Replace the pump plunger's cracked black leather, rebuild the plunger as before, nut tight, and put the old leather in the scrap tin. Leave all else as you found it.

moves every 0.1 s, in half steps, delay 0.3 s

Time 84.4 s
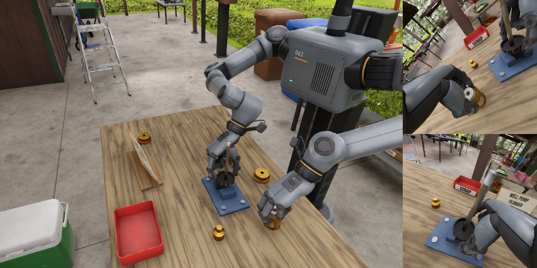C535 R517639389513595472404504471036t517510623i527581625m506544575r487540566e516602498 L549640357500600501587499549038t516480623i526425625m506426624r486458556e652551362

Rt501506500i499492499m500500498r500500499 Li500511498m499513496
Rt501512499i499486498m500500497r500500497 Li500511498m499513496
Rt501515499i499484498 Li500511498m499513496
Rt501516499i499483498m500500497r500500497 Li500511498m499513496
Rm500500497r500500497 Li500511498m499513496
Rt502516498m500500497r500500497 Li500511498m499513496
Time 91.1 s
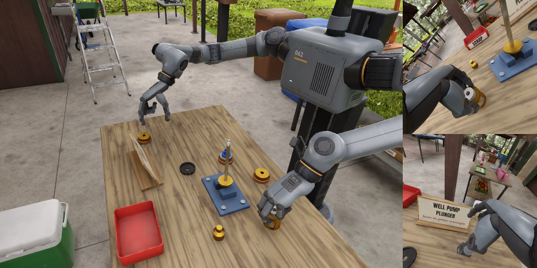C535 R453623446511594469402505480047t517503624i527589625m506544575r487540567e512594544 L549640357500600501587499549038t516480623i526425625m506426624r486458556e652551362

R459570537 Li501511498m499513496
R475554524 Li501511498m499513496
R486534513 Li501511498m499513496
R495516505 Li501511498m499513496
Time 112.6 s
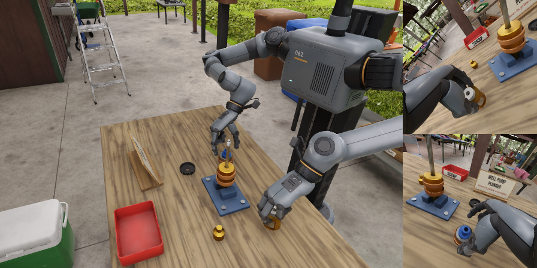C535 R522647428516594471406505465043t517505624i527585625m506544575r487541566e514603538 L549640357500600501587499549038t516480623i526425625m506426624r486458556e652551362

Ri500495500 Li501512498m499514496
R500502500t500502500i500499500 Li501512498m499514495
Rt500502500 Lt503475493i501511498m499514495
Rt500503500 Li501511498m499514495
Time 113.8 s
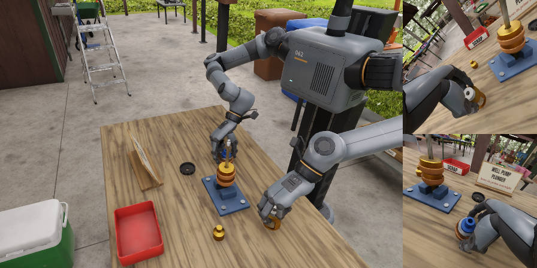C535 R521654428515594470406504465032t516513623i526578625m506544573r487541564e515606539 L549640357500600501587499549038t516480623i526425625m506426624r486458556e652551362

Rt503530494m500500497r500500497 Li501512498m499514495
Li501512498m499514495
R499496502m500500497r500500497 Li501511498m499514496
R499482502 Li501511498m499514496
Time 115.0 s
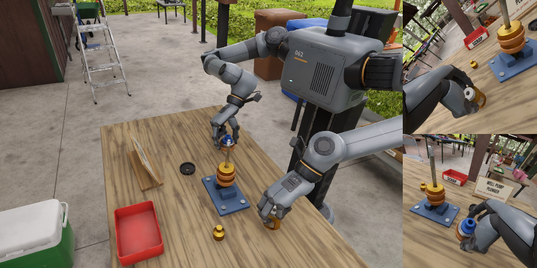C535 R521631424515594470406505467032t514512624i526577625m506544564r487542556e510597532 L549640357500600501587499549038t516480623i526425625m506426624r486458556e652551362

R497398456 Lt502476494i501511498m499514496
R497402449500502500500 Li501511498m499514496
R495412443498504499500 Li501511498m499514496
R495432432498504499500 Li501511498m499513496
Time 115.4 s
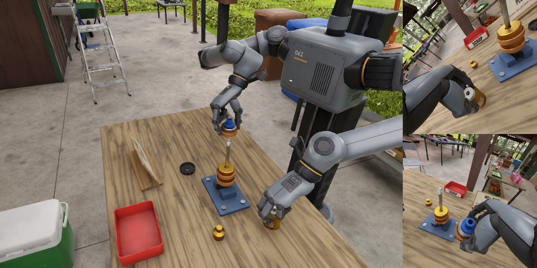C535 R520609415515594470405505468033t515512623i526577625m506545563r486543556e508589518 L549640357500600501587499549038t516480623i526425625m506426624r486458556e652551362

R493458424t507532494i497471492e515474421 Li501511498m499513496
R493486419500502500500 Li501511498m499513496
R494502428 Li501511498m499513496
R496506447498502501500 Li501511498m499513496
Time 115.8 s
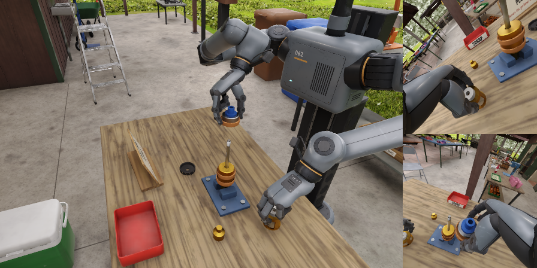C535 R519595403515594470405506470033t515512623i526577625m506545563r486543556e508582506 L549640357500600501587499549038t516480623i526425625m506426624r486458556e652551362

R498504470 Li501511498m499513496
R499500489 Li501511498m499513496
Li501511498m499513496
Li501511498m499513496
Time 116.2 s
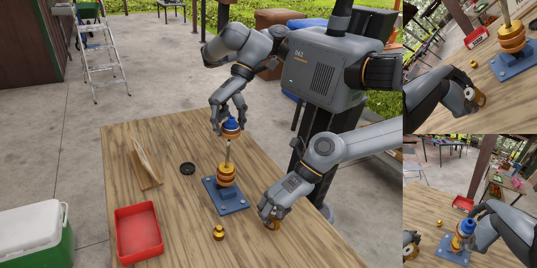C535 R518596389515594470404506471033t516512624i526577625m506545563r486543556e512579492 L549640357500600501587499549038t516480623i526425625m506426624r486458556e652551362

Li501511498m499513495
Li501511498m499513495
Li501511498m499513496
R501504502 Li501511498m499514496
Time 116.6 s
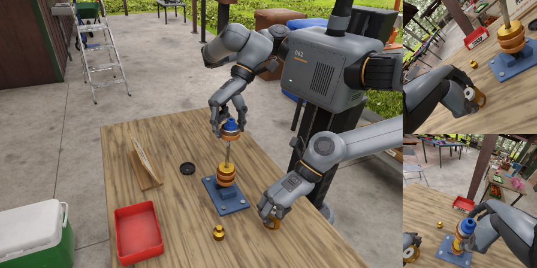C535 R517596388514594469404505471033t516512624i526577625m506545563r486543556e512579492 L549640357500600501587499549038t516480623i526425625m506426624r486458556e652551362

R499512502 Lt502474493i501512498m499514496
R499518502502500501500 Li501512498m499514495
R499520502 Li501512498m499514495
R501520502 Li501512498m499514495
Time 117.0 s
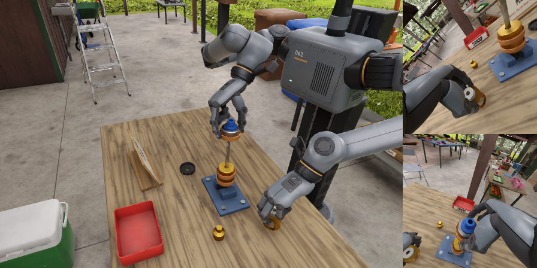C535 R517597388514594469404505471033t516512624i526577625m506545563r486543556e512580492 L549640357500600501587499549038t516480623i526425625m506426624r486458556e652551362

R501516502 Lt503475493i501511498m499514496
R501508502 Li501511498m499514496
Li501511498m499514496
Li501512498m499514495
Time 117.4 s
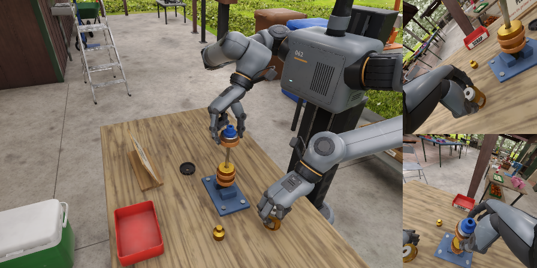C535 R517602388514594470404505471033t516512624i526577625m506545563r486543556e512581493 L549640357500600501587499549038t516480623i526425625m506426624r486458556e652551362

Rt507532493i497470491 Li501512498m499514495
R500498500 Li501511498m499514496
R500504500 Li501511498m499514496
R501512502 Li501512498m499514496
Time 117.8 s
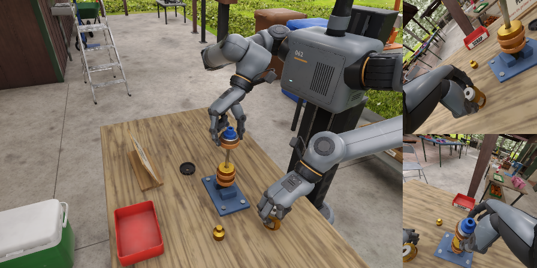C535 R517603388514594470404505471033t516512624i526577625m506545563r486543556e512582493 L549640357500600501587499549038t516480623i526425625m506426624r486458556e652551362

R501518502 Li501512498m499514495
R499518502e501516502 Li501511498m499514495
R500514500 Li501511498m499514496
R502508501 Li501511498m499514496
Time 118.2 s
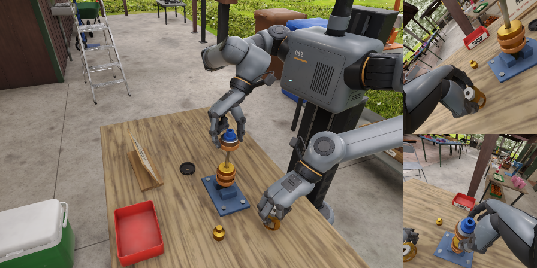C535 R517605388514594470404505471033t518512624i526577625m506545563r486543556e512583494 L549640357500600501587499549038t516480623i526425625m506426624r486458556e652551362

Li501512498m499514496
Li501512498m499514495
Li501511498m499514495
Li501511498m499514496
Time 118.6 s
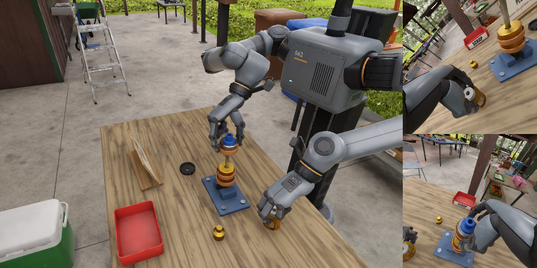C535 R517608388514594470404505471033t518512624i526577625m506545563r486543556e512585494 L549640357500600501587499549038t516480623i526425625m506426624r486458556e652551362

R501498502t504532493 Li501511498m499514496
R501508502 Li501512498m499514496
R500524500 Li501512498m499514495
R500540500 Li501511498m499514495
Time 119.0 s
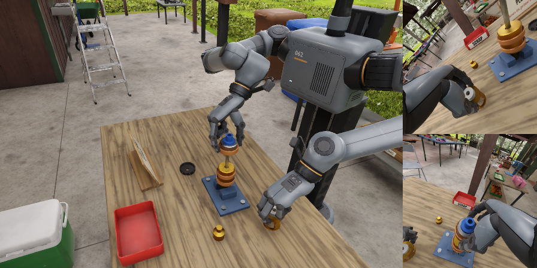C535 R517608388514594470404505471033t518512624i526577625m506545563r486543556e512585494 L549640357500600501587499549038t516480623i526425625m506426624r486458556e652551362

R501554502 Li501511498m499514496
R501554502 Li501511498m499514496
R501548502 Li501512498m499514496
R501532502 Li501512498m499514495
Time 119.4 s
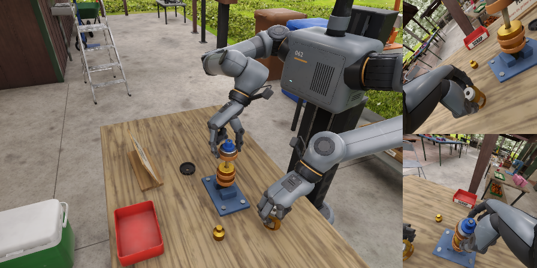C535 R517615388514594470404505471033t516512624i526577625m506545563r486543556e512587495 L549640357500600501587499549038t516480623i526425625m506426624r486458556e652551362

R502520501t505526495i498476494e503516503 Li501511498m499514495
R500508500t502510500i499491499 Lt502476494i501511498m499514496
R499500502t500499500i500501500 Li501511498m499514496
Rt500499500i500501500 Lt502475494i501512498m499514496
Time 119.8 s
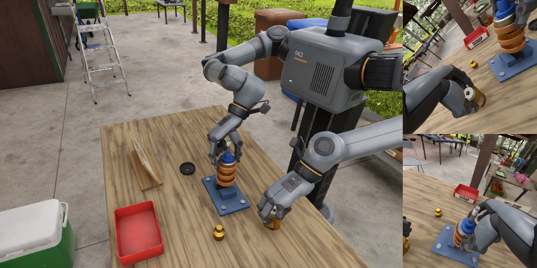C535 R517625388514594470404505471033t516512624i526577625m506545563r486543556e513592496 L549640357500600501587499549038t516480623i526425625m506426624r486458556e652551362

Rt500499500i500502500 Li501511498m499514496
Rt500498500i500502500 Lt503476494i501511498m499514496
Rt500496500i500504500m500500501r500499501 Li501511498m499514496
Rt500492500i501509500m500499505r500499505 Li501511498m499514496
Rt501494500m500500506 Li501511498m499513496
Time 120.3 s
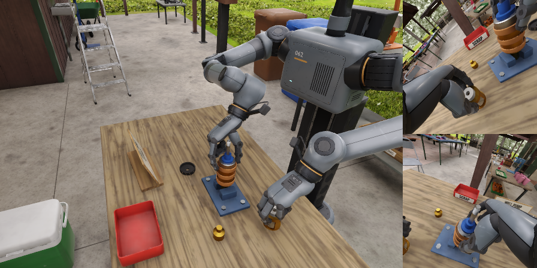C535 R517625388514594470404505471037t516509624i527580625m506545563r486543556e513593496 L549640357500600501587499549038t516480623i526425625m506426624r486458556e652551362

Rt500497500m500500506r500499505 Li501511498m499513496
R499498504m500500506r500499505 L500494500i501511498m499513496
R494496513t500501500m500499505r500499505 L500482500t502476494i501511498m499513496
R488496530m500499504r500499504 L499464504i501511498m499513496
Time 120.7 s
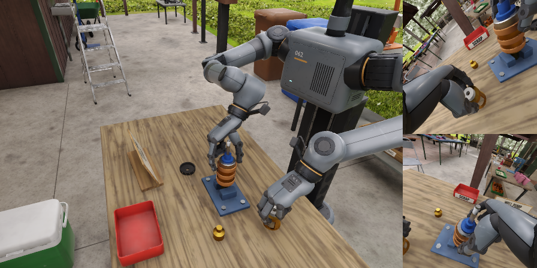C535 R517625389514594470404505471048t517503624i527588625m506544568r487542560e513593496 L549640357500600501587499549038t516480623i526425625m506426624r486458556e652551362

R476494550 L494440509i501511498m499513496
R466496565502498501500m500500501 L486422515i501511498m499513496
R453506568505490503500 L478410521498498499500i501511498m499513496
R442520561509482505500t500501500i500499500e490504570 L474408526498496499500i501511498m499513496e494470509
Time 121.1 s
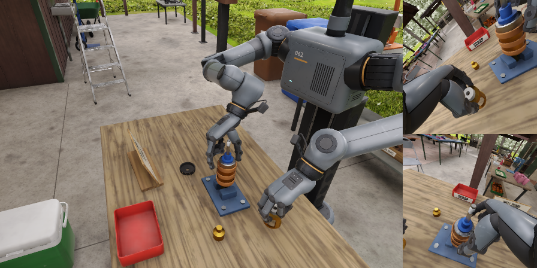C535 R516624391514594470404505471047t517503624i527589625m506544574r487541565e512593499 L549636357500600501587499549038t516480623i526425625m506426624r486458556e654550363

R438532548511476507500t500504500i499495500e495506557 L471406530500496500500i501511498m499513496e487466509
R439540535512472507500t500499500i500500499e499504543 L469406529500496500500i501511498m499513496e481466509
R441542526514470510500t500503500i500497500 L467406531500496500500i501511498m499513496
R445540520513470512500t500499500i500502500 L465406532500494500500i501511498m499513496
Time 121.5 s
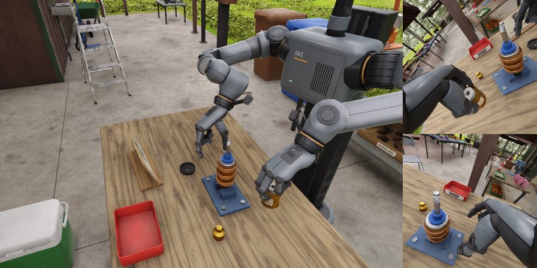C535 R505627406514596476407504463046t517503624i527589625m506544575r487541566e509593517 L545616362500600501587500550038t516480623i526425625m506426624r486458556e654544365

R449538520511472511500 L461410537i501511498m499513496
R456532517508476508500t500499500 L455420544500496500500i501511498m499513496
R470524513507484506500 L449438551500496500500i501511498m499513496e444462516
R481514507503492505500 L446460554500494500500i501511498m499513496e435464518
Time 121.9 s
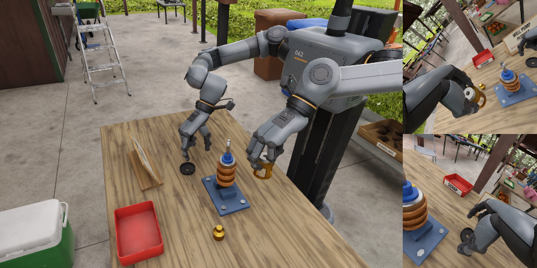C535 R492636412511599488417502444044t517505624i527587625m506544575r487541566e509593522 L538596369500600501585500553038t516480623i526425625m506426624r486458556e648537367

R493506502501496502500 L444486555i501511498m499513496e431472517
L447502552i501511498m499513496e434482515
L461506539499498502500i501511498m499513496
L477504525i501511498m499513496
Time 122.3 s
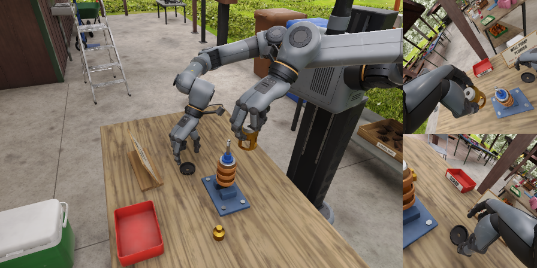C535 R486640415507599493424501435045t517504624i527588625m506544575r487541566e509593523 L527585380500600501583499556038t516480623i526425625m506426624r486458556e634529370

L491500512i501511498m499513496
Li501511498m499513496
Li501511498m499513496
Li501511498m499513496
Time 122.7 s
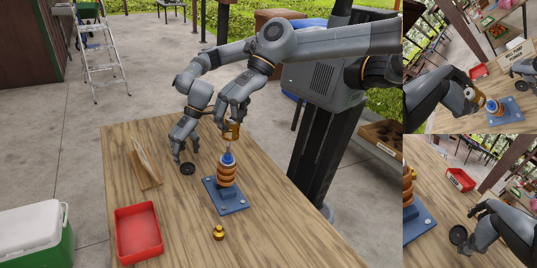C535 R486641415508600494424502435045t517504624i527588625m506544575r487541566e509593523 L519586387500600501582500557038t516480623i526425625m506426624r486458556e626528372

L502502501i501511498m499513496
L504514501503500503500i501511498m499513496
L504530499505498503500i501511498m499513496
L504548499i501511498m499513496
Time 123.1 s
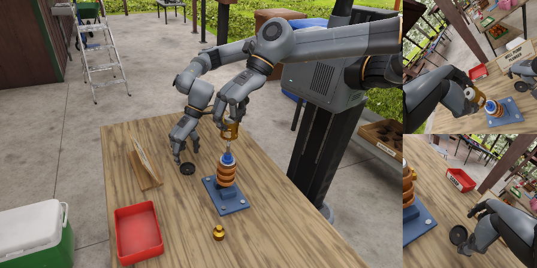C535 R486640415508600494424502435045t517504624i527588625m506544575r487541566e509593523 L519586387500600501582500557038t516480623i526425625m506426624r486458556e627528372

L502556501i501511498m499513496
L501552502i501511498m499513496e491512495
L500538500i501511498m499513496e495508497
L501526502i501511498m499513496e495506497
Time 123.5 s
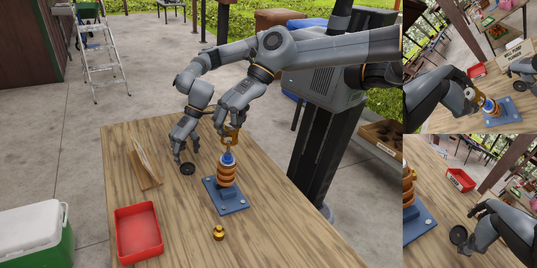C535 R486640415508600494424502435045t517504624i527588625m506544575r487541566e509593523 L520594387498600503582500558038t516480623i526425625m506426624r486458556e626532370

L502520501i501511498m499513496e497506497
Li501511498m499513496e498502499
Li501511498m499513496
Li501511498m499513496
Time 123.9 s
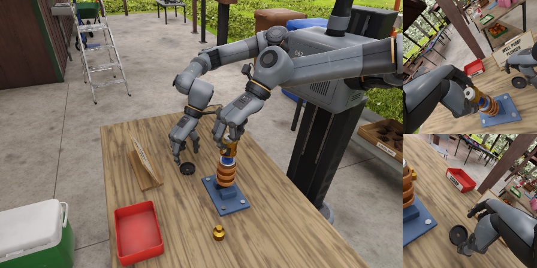C535 R486640415508600494424502435045t517504624i527588625m506544575r487541566e509593523 L520602387498600503582500558038t516480623i526425625m506426624r486458556e625533369

L502498501i501511498m499513496
L502500501i501511498m499513496
L500508500i501511498m499513496
L500516500i501511498m499513496
L500518500i501511498m499513496
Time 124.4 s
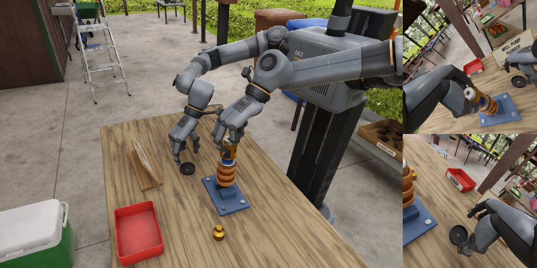C535 R486640415508600494424502435045t517504624i527588625m506544575r487541566e509593523 L520603387498600503582500558038t516480623i526425625m506426624r486458556e625533369

L502518501i501511498m499513496
L502514501i501511498m499513496
L502512501t501484497i501507499m499509498
Lt500496500i500502500m500502500
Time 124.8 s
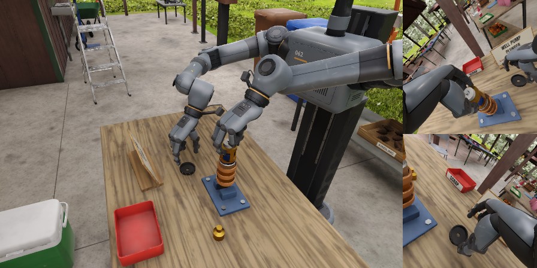C535 R486640415508600494424502435045t517504624i527588625m506544575r487541566e509593523 L519607387498600503582500558038t516480623i526425625m506426624r486458556e624535369

L502500501t500501500i500499500m500499500
Lt500501500i500499500m500499500
Lt500502500i500498500m500498500
Lt500502500i500498500m500498500
Lt500508500i501493500m500493500r500501502
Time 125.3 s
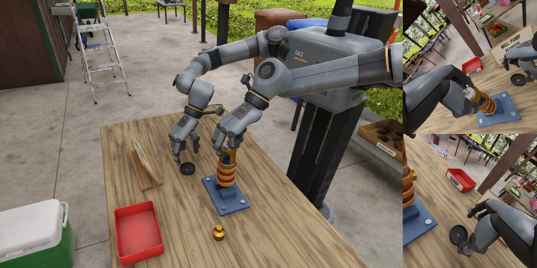C535 R486640415508600494424502435045t517504624i527588625m506544575r487541566e509593523 L519608387498600503582500558040t516481624i526424625m506424625r486458556e624535368

Lt501511500i501489500m500490500r500501505
L500500500t501509500i501492500m500493500r500501505
Li500498500r500501506
L503498495t500501500r500501505
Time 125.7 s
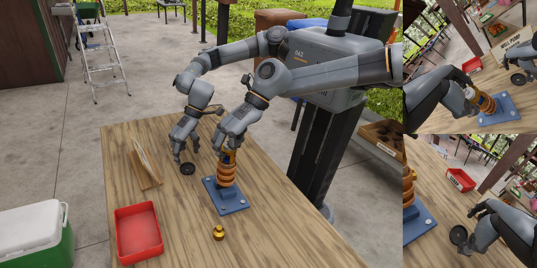C535 R486640415508600494424502435045t517504624i527588625m506544575r487541566e509593523 L520609387498600503582500558055t516488624i527416625m506417625r487458558e624535368

L510498484r500501505
L523496467
L535496445500502500500
L536502433500508500500e559510489
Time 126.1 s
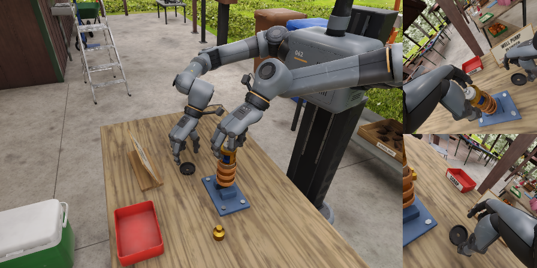C535 R486640415508600494424502435045t517504624i527588625m506544575r487541566e509593523 L520608386498600503582500558062t517493624i527414625m506414625r487460565e625536368

L523520430500518500500e542514490
L504538433500528500500t500496500i500503500m500505500e520520489
L484552442498536499500i499509500e494522490
L474558450498538499500t500496500i500504500m500505500
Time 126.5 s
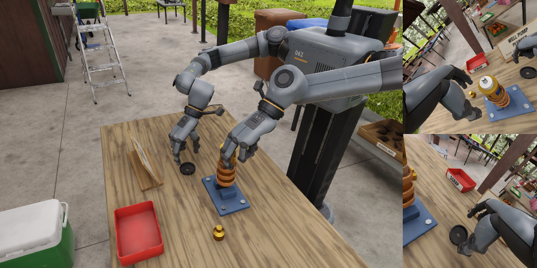C535 R487640415507600494424502435045t517504624i527588625m506544575r487541566e509593523 L527610373498600503585500552062t517493624i527414625m506414625r487460567e635538366

L470558457498538499500t500496500i500504500m500505500
L470558459498538499500t500496500i500503500
L470558459498540499500
L470558459498538501500t500499500
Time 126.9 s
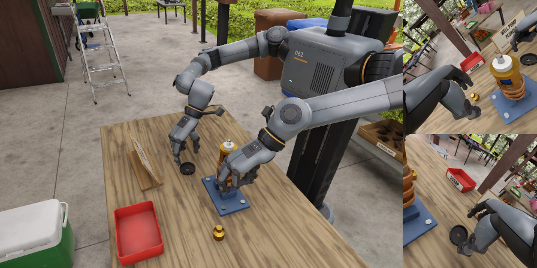C535 R486641415508600494424502435045t517504624i527588625m506544575r487541566e509593523 L522621361499600503596500527052t517488624i527420625m506420625r487460567e631543364

L470554459496536501500t501488499i499507499m500507499r500500498
L474548464496532501500t500498500i500500499m500501500r500499500
L481534476498524499500i500499500m500499500r500500501
L491520487500516500500r500500501
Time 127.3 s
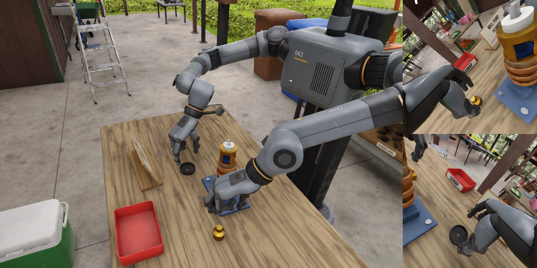C535 R486640415507600494424502435045t517504624i527588625m506544575r487541566e509593523 L515634353500600501600500500043t517484624i526424625m506424625r487460566e621551363

hold
L501500498
hold
L500500500
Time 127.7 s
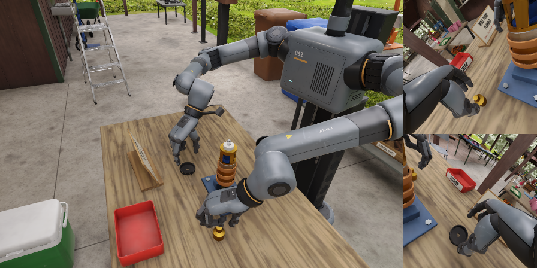C535 R486640415508600494424502435045t517504624i527588625m506544575r487541566e509593523 L512639349500600501599500487044t517483624i526423625m506423625r487460567e617559362

L499506502
L499516502
L502532501498500501500t500494500i500505500m500505500
L502546501t500489500i499511500m500510500e490518499
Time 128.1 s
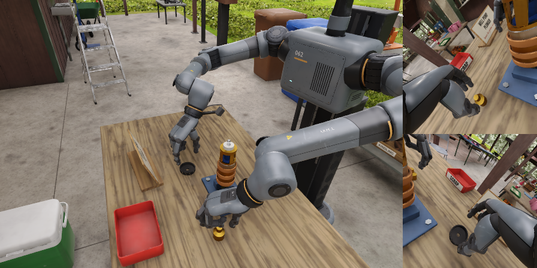C535 R486640415508600494424502435045t517504624i527588625m506544575r487541566e509593523 L512639349500600501599500487044t517484624i526423625m506423625r487460567e617559362

L502552501t500495499i500502499m500502499e483518502
L501542498t501481495i499509498m500509497r500500498
L500526500t500498500i500501500m500504500r500500499
L500512500t500504501i500499501m500503501r500500501
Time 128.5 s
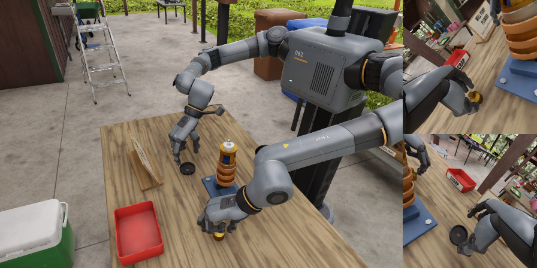C535 R486640415507600494424502435045t517504624i527588625m506544575r487541566e509593523 L513648349499600500599501487029t517476624i526431625m506430625r487460567e615562362

Lt501494499i500504499m500501500r500500501
Lt503473490i499514496m500510495r500500498
Lt506454477i498525491m500521490
Lt506456477i498525491m500521490r500500497
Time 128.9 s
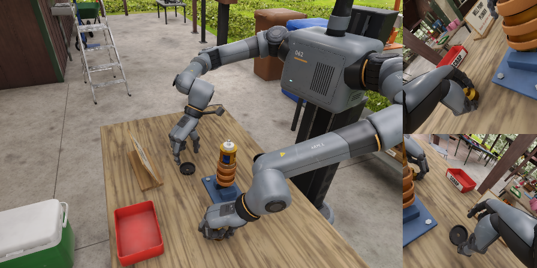C535 R486640415508600494424502435045t517504624i527588625m506544575r487541566e509593523 L512651349499600500599501487026t517475623i526430625m506433624r487460567e614564362

Lt507458479i498526491r500500497
Lt507461480i498524491m500520491r500500497
Lt507465483i498521493m500518492r500500497
Lt507470488i499518495m500514495r500500497
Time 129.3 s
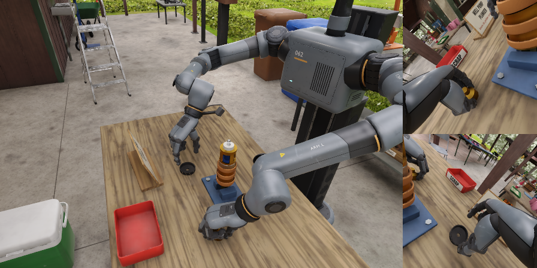C535 R486640415508600494424502435045t517504624i527588625m506544575r487541566e509593523 L512652349499600500599501487020t515469622i525432624m506434623r487460564e614564362

Lt506477492i499514496m500511496
Lt505481494i499512497m500508497r500499497
L499496502t503485496i499510498m500506498
Lt502488497i499509498m500505499
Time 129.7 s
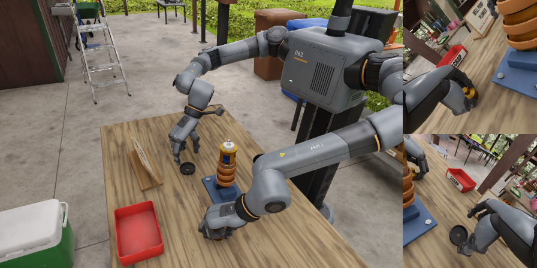C535 R486640415508600494424502435045t517504624i527588625m506544575r487541566e509593523 L512651349499600500599501487021t517470623i526431625m506434624r487460560e614564362

L500498500i499510497r500499499
Lm500505498
L502498501t502484495i499510497m500506497r500499499
L502486501t502481494i499511497m500506497r500499499
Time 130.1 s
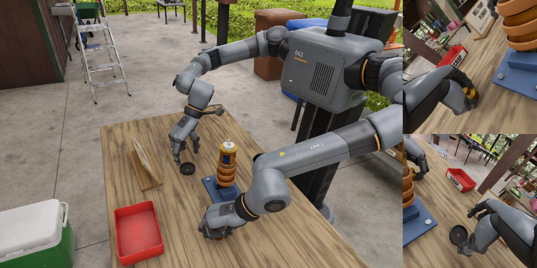C535 R486640415508600494424502435045t517504624i527588625m506544575r487541566e509593523 L512651349499600500599501487022t517472623i525431625m506434624r487459557e614564362

L500470500t502478493i499512497m500508497
L501442504500496500500t503476491i499514496m500509496
L501420511500490500500t503475491
L502404517500480500500e520428510
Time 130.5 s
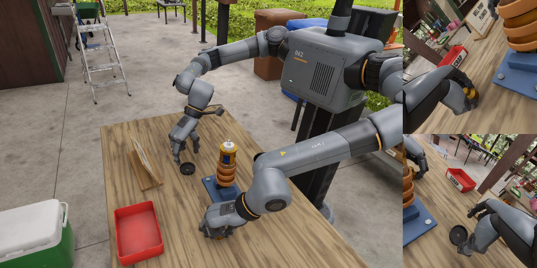C535 R486641415508600494424502435045t517504624i527588625m506544575r487541566e509593523 L512648349499600500599501487021t517471623i525432624m506435623r486457556e615563362

L504404524500470500500t503476492m500509497e521418516
L505408526500464500500e522420520
L505418528502462501500t503478492m500508497
L505424528502460501500t503480493i499513496
